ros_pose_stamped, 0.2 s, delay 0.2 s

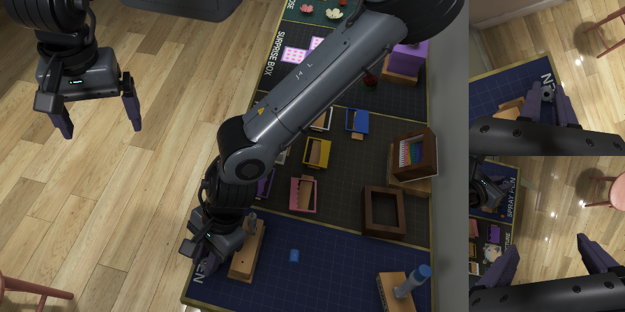R 460 41 303, 1 3 -100, 40 -91 -2, 94. L 536 218 43, 30 -16 -94, -49 -87 0, 22. Base. Camera 780 341 752, -57 -16 -81, -27 96 0
right_pose: {position: {x: 0.4596, y: 0.0409, z: 0.3031}, orientation: {x: -0.978, y: -0.206, z: -0.008, w: 0.012}}
right_gripper: {position: 0.0940}
left_pose: {position: {x: 0.5356, y: 0.2182, z: 0.0431}, orientation: {x: 0.953, y: -0.251, z: 0.166, w: 0.042}}
left_gripper: {position: 0.0215}
base: {forward: 0.0000, left: 0.0000, turn_left: 0.000}

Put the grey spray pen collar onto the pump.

right_pose: {position: {x: 0.4594, y: 0.0411, z: 0.3030}, orientation: {x: -0.978, y: -0.206, z: -0.008, w: 0.012}}
left_pose: {position: {x: 0.5045, y: 0.2416, z: 0.1128}, orientation: {x: 0.957, y: -0.231, z: 0.169, w: 0.040}}
left_gripper: {position: 0.0001}
base: {forward: -0.0002, left: -0.0001, turn_left: 0.000}
